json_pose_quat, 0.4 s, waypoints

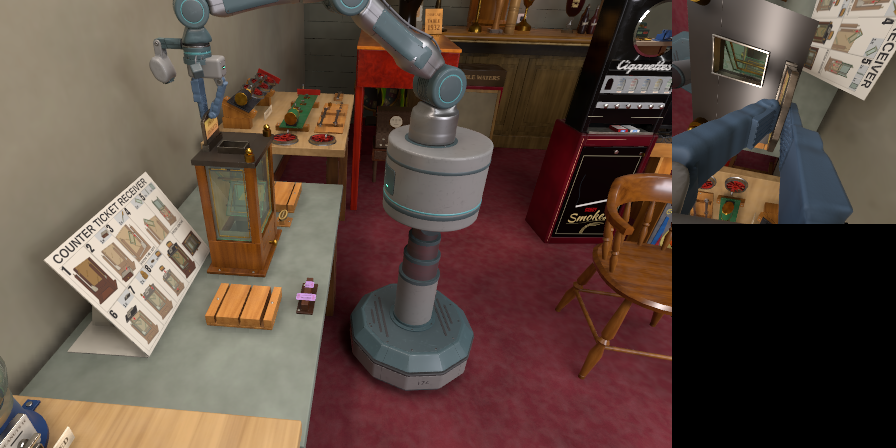R 701 205 429, 1 -5 -100, 99 -14 1, 7. Base. Camera 432 1265 743, -6 -85 -52, -100 6 2
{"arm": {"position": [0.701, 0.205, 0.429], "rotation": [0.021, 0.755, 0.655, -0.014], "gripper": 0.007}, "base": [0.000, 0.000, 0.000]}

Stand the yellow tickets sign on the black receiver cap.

{"arm": {"position": [0.700, 0.201, 0.418], "rotation": [0.003, 0.755, 0.655, 0.004], "gripper": 0.000}}
